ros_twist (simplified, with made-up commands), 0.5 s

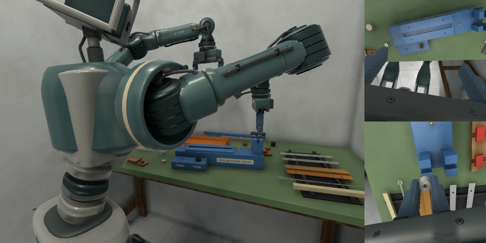R 530 -247 179, 0 -1 -100, 89 46 -1, 17. L 479 -42 371, 0 0 -100, 0 -100 0, 110. Base. Camera -208 -491 391, 73 65 -23, 65 -76 -6

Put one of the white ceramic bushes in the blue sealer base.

right_twist: {linear: {x: -0.018, y: 0.137, z: -0.106}, angular: {x: 0.00, y: 0.01, z: 0.36}}
right_gripper: {position: 0.000}
left_twist: {linear: {x: 0.000, y: 0.000, z: 0.000}, angular: {x: 0.00, y: 0.00, z: 0.00}}
left_gripper: {position: 0.110}
cmd_vel: {linear: {x: 0.000, y: 0.000}, angular: {z: 0.000}}
